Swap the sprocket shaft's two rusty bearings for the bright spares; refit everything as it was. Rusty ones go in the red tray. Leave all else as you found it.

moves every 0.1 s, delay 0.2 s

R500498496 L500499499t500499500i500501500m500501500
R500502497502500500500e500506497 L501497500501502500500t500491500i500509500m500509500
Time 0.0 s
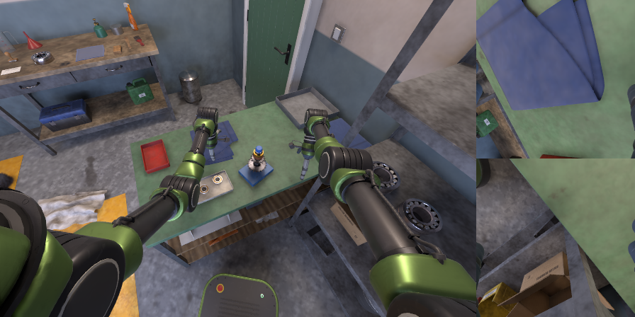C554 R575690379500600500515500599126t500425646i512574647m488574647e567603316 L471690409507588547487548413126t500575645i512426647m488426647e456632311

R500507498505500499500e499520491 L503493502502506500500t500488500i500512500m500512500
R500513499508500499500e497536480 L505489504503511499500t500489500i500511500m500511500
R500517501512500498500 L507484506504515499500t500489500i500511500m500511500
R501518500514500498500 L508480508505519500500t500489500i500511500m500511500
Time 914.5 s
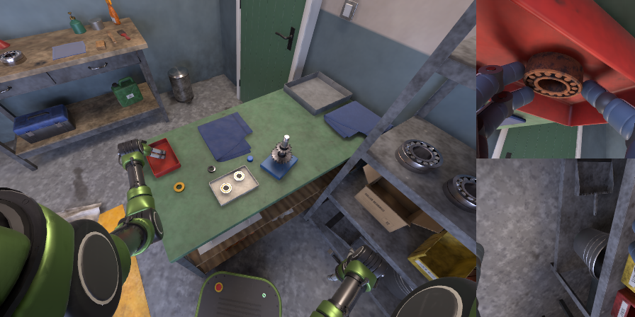C554 R608729278532591528569458558126t500425646i512574647m488574647e538653218 L398697403535582546412511547046t500532645i512465647m488473646e429645290

L516452497499502502500i500498500
L529447496498504503500i500501500
L541450496497505504500
L552459495497506504500
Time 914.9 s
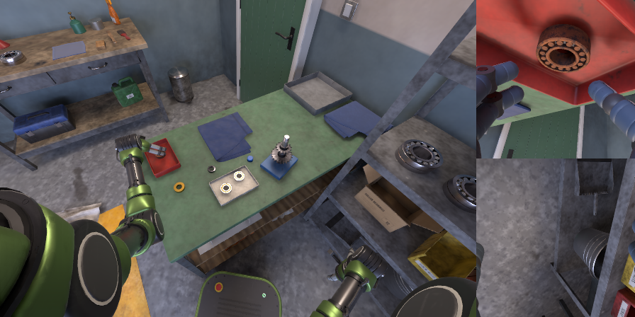C554 R608729278532591528569458558126t500425646i512574647m488574647e538653218 L402684402534583544413510548060t500539645i512461646m488463646e431646289

L559468494496507505500
L564475493496507505500
L566479493495508506500
L567481493495508506500
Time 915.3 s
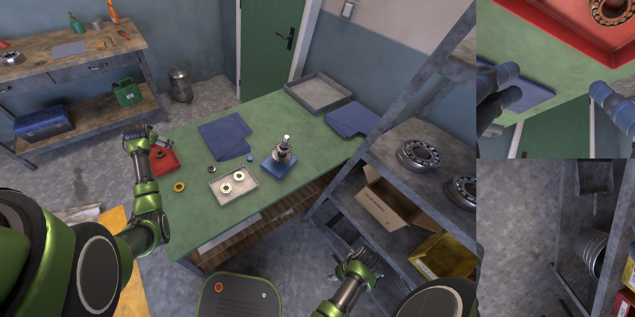C554 R608729278532591528569458558126t500425646i512574647m488574647e538653218 L417673401532586540415507553060t500539645i512461646m488463646e437647289

L567482493495508506500
L567482493496508506500
L567482493496508506500
L567482493496508506500
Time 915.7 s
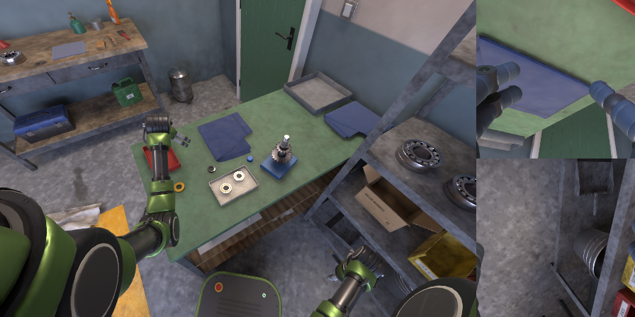C554 R608729278532591528569458558126t500425646i512574647m488574647e538653218 L439667399529590532420504560060t500539645i512461646m488463646e444647290

L567482493495507506500
L567482494495507506500
L567482494495507506500
L567482493496508506500
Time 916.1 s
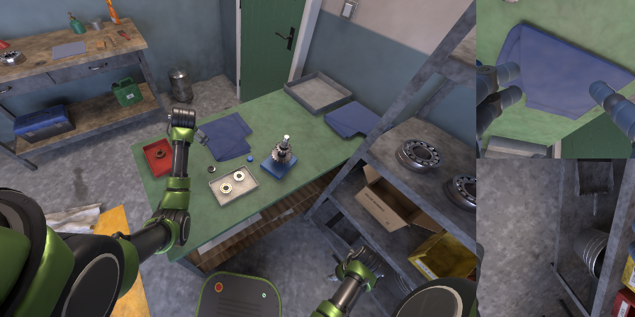C554 R608729278532591528569458558126t500425646i512574647m488574647e538653218 L463661396524594525426501567060t500539645i512461646m488463646e453645294

L567482493496508506500
L567482493495508506500
L567482493495508506500
L567482493495508506500
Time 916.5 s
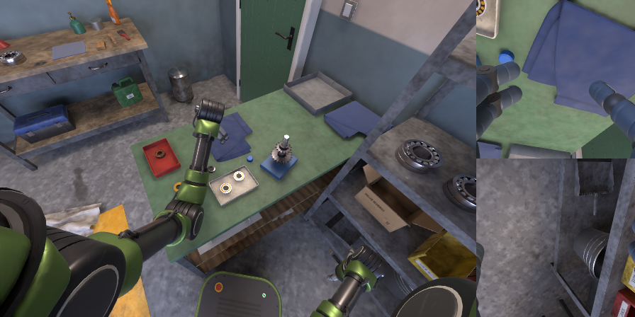C554 R608729278532591528569458558126t500425646i512574647m488574647e538653218 L482656395519596519431500572060t500539645i512461646m488463646e463641299

L567482493496508506500
L566482493496507506500
L566482493496507506500
L566482492496507506500
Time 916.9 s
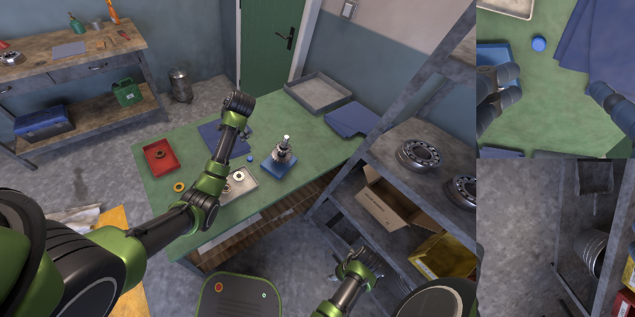C554 R607729278532591528569458558126t500425646i512574647m488574647e537653218 L507650392513599511438499579060t500539645i512461646m488463646e475634304

L566482492496508506500
L566482492495508506500
L566482493495508505500
L565486493496507505500
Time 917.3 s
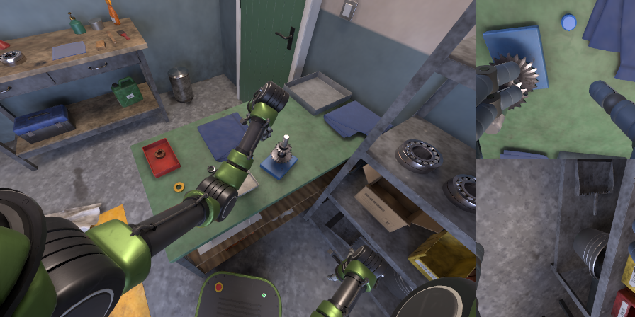C554 R607729278532591528569458558126t500425646i512574647m488574647e537653218 L529644390506600505445499584060t500539645i512461646m488463646e488623308

L559492494497507505500
L543503495498505504500
L524511496
L509512498
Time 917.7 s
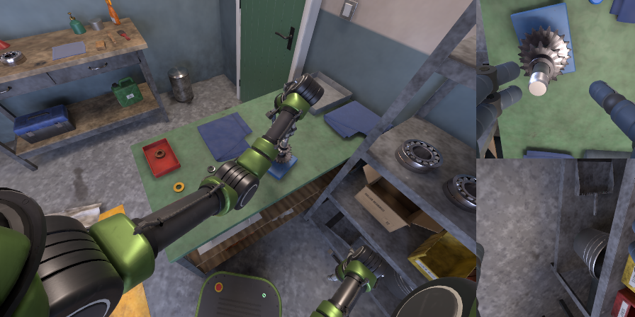C554 R607729278532591528569458558126t500425646i512574647m488574647e537653218 L548641388500600501452499588060t500539645i512461646m488463646e501609310

hold
L499502499500500499500
hold
hold
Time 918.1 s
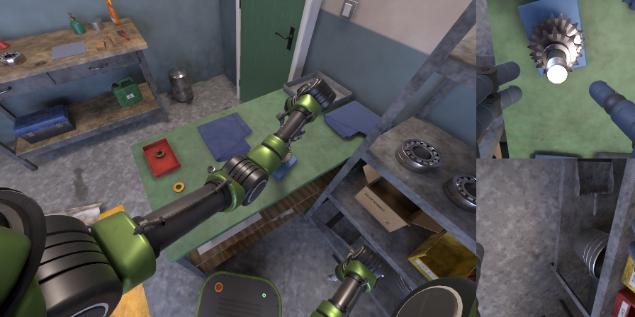C554 R607729278532591528569458558126t500425646i512574647m488574647e537653217 L551645388499600500453500588060t500539645i512461646m488463646e502608310

hold
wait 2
L497499499
L497499499
L497499499
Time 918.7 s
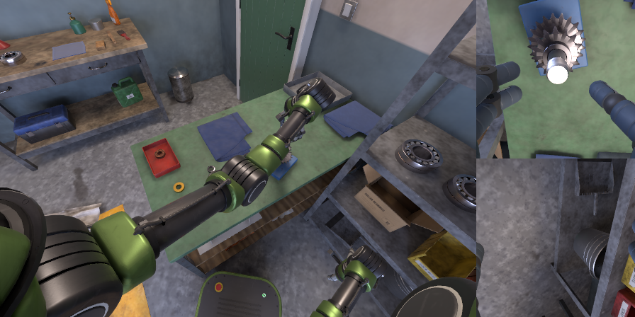C554 R607729278532591528569458558126t500425646i512574647m488574647e537653218 L551645388500600500453500588060t500539645i512461646m488463646e502608310

hold
hold
L498508499t500497500i500504500m500503500
L499517499t500496500i500503500
L498531499t500487498i500510499m500509499
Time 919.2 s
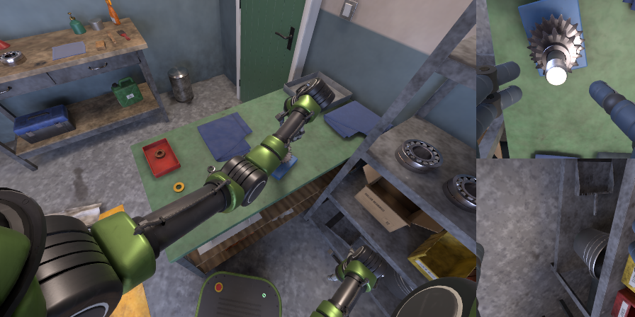C554 R607729278532591528569458558126t500425646i512574647m488574647e537653218 L550645388500600500453500588060t500539645i512461646m488463646e502609310

L499539499t500496500i500503500m500503500
L499542499t500502501i500500501m500499501
L499537499
L499528499i500498500
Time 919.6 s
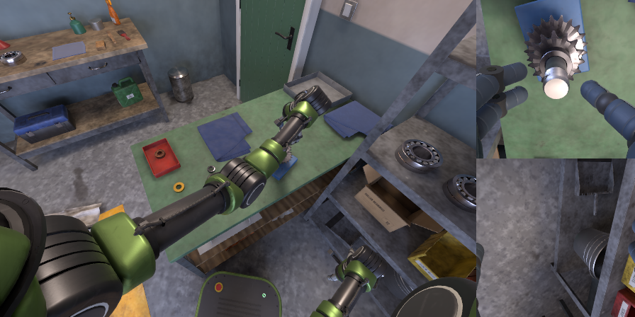C554 R607729278532591528569458558126t500425646i512574647m488574647e537653218 L550657388500600500453500588048t500532645i512467647m488468646e501611309

L498520498
L498512498
hold
L499501499
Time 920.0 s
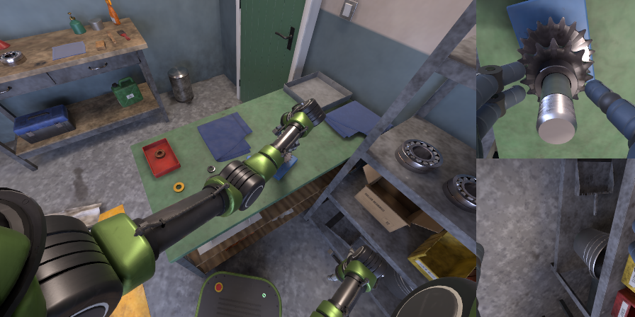C554 R607729278532591528569458558126t500425646i512574647m488574647e537653218 L550665388500600500453500588053t500535646i512465647m488466647e500612308

hold
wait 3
Lt500491500i500508500m500509500
Lt500488500i500512500m500512500
Lt500489500i500512500m500511500
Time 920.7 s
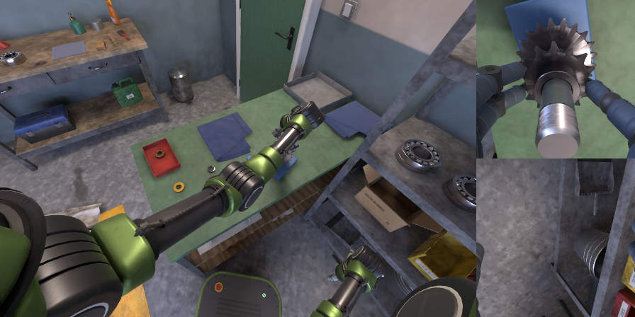C554 R607729278532591528569458558126t500425646i512574647m488574647e537653218 L550665388500600500453500588050t500534646i512466647m488467647e500612308

Lt500493498i500505499m500505499
Lt500484494i500510497m500510497
Lt500475489i500516494m500519493
L499493498t500474488i500517493m500520492
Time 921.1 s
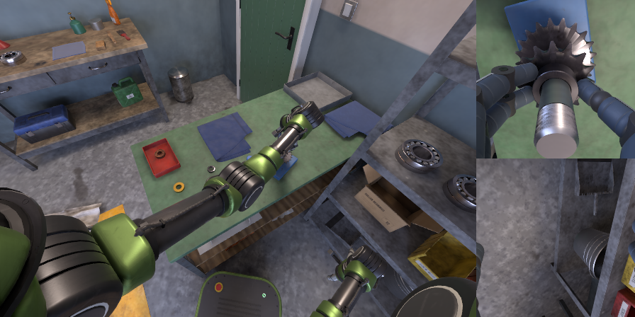C554 R607729278532591528569458558126t500425646i512574647m488574647e537653217 L550665388500600500453500588032t500525645i512477646m488475647e500612308

L499483498m500521492
L500471498t500475489
L500459498i500516494
L500453498
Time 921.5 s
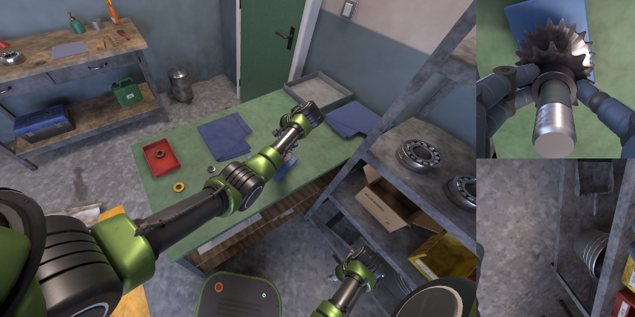C554 R607729277532591528569458558126t500425646i512574647m488574647e537653217 L550663388500600500453500588030t500524644i512478645m488476646e500612308

L500450498
L493453494
L482457488
L468472479500499500500
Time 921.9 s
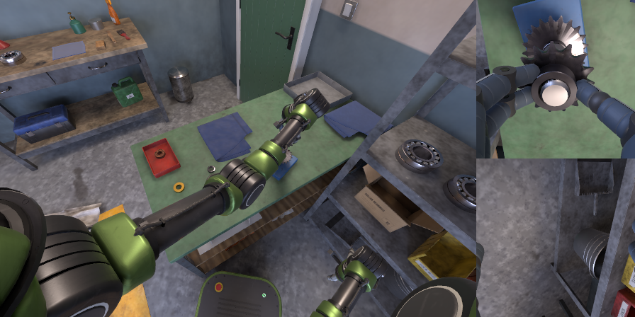C554 R607729277532591528569458558126t500425646i512574647m488574647e537653217 L550650388500600500453500588030t500524644i512478645m488476646e501610309

L454490472500498500500
L446507467
L442517465499498500500
L441521465499498500500
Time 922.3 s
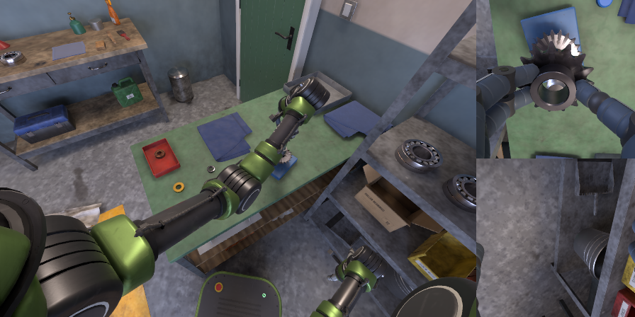C554 R607729278532591528569458558126t500425646i512574647m488574647e537653218 L540642382500600501452500588030t500523644i512478645m488475646e494621305

L441523464500497501500
L441524464500497501500
L442524464500497501500
L442524464
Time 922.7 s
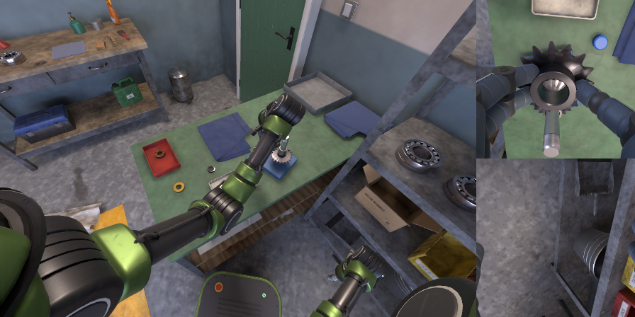C554 R607729278532591528569458558126t500425646i512574647m488574647e537653218 L522649370500600500450500586030t500523644i512478645m488475646e482637294

L442523464499498500500
L442523464500498500500
L442523464500497500500
L443524464
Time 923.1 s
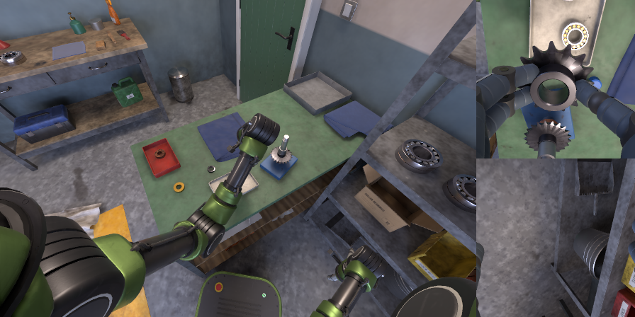C554 R607729278532591528569458558126t500425646i512574647m488574647e537653218 L503657359500600500448500585030t500523644i512478645m488475646e469648282

L443524464499498501500t500476490i500517494m500522491
L443524465499498501500
L444525465500498501500
L446529466500498500500
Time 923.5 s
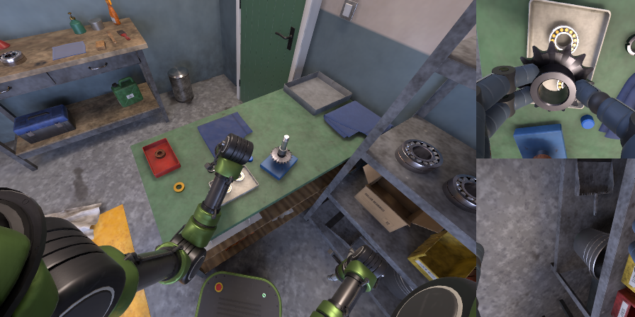C554 R608729278532591528569458558126t500425646i512574647m488574647e538653218 L485665348500600500445500584030t500523644i512478645m488475646e456654267

L450535468500498500500
L459544473500498500500
L471552480
L483554488
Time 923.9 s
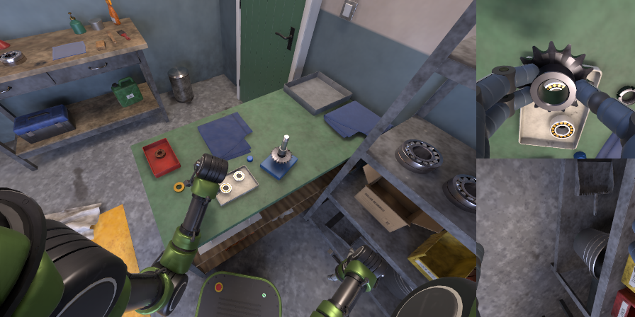C554 R608729278532591528569458558126t500425646i512574647m488574647e538653218 L466678336500600500443500582030t500523644i512478645m488475646e446656249

L491548494
L496536497
L499524498
L500513498
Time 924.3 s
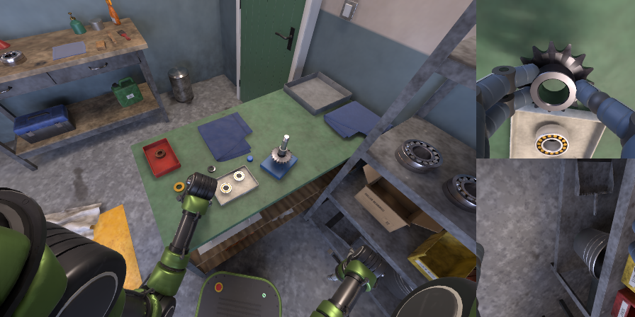C554 R608729278532591528569458558126t500425646i512574647m488574647e538653218 L461693334500600500443500582030t500523644i512478645m488475646e443656240

L500506499
hold
hold
hold
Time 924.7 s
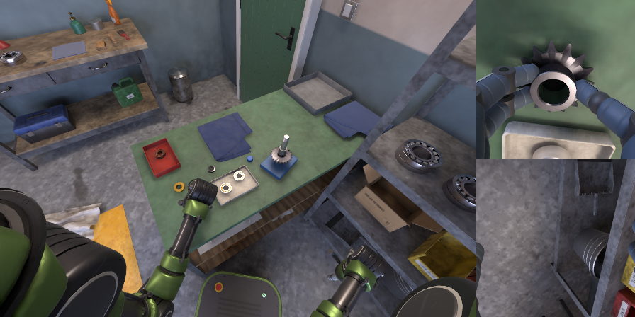C554 R608729278532591528569458558126t500425646i512574647m488574647e538653218 L461698333500600500443500582030t500523644i512478645m488475646e443656239

hold
hold
L501498499
Lt500477491
hold
L501499499
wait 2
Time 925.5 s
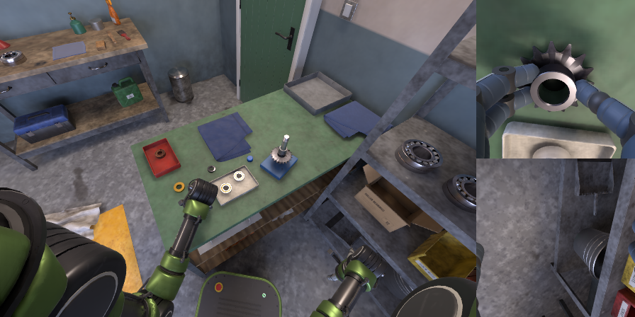C554 R608729278532591528569458558126t500425646i512574647m488574647e538653218 L462698334500600500443500582030t500523644i512478645m488475646e443656239

hold
Lt500482494i500513496m500517494
Lt500494499i500505499m500506499
L500498499t500501500i500499500m500499500
L500496500t500502500i500498500m500498500
L500488500t500502500i500497500m500497500
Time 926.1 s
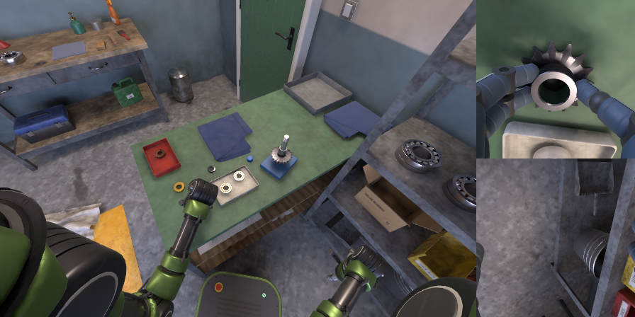C554 R608729278532591528569458558126t500425646i512574647m488574647e538653218 L462698334500600500443500582033t500526645i512476646m488474646e443656239

L501478500t500503500i500496500m500496500
L505464503t500506500i500493500m500495500
L511452506
L521447512500501500500t500504501i500496501
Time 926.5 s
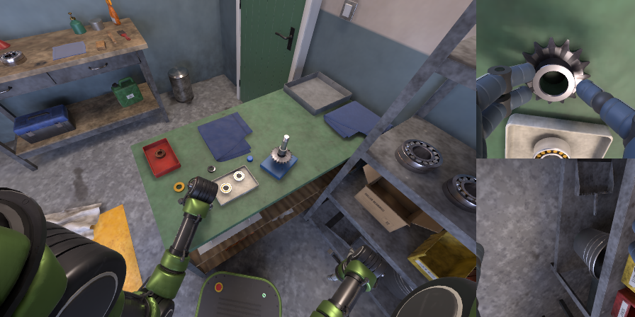C554 R608729278532591528569458558126t500425646i512574647m488574647e538653218 L462692334500600500443500582041t500529645i512472646m488470646e443656241

L531448518500502500500
L540455524499503500500
L547462528499503500500
L551468530499504500500
